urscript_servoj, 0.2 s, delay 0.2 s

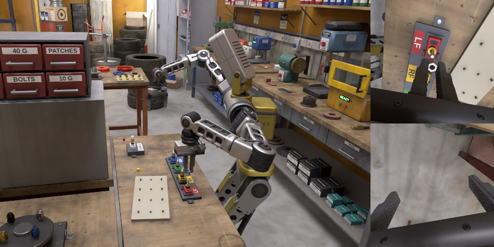R joints -41 136 26 87 -53 71 -114, 478 -355 132, 0 0 -100, 75 66 0, 110. L joints 121 95 -106 130 -83 102 143, 286 368 119, 1 -1 -100, 96 29 0, 13. Torso joints 397. Base. Camera 307 1503 757, 0 -93 -36, -100 -1 4
servoj([-0.7227, 2.3774, 0.4592, 1.5126, -0.9322, 1.2312, -1.9945]) # right
rq_move(0) # right
servoj([2.1059, 1.6572, -1.8544, 2.2727, -1.4400, 1.7820, 2.5000]) # left
rq_move(224) # left
set_torso([0.397])
set_base([0.000, 0.000, 0.0000])

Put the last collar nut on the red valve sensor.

servoj([2.0814, 1.6683, -1.8708, 2.2816, -1.4682, 1.7522, 2.4923]) # left
rq_move(255) # left
set_base([0.000, 0.000, 0.0002])
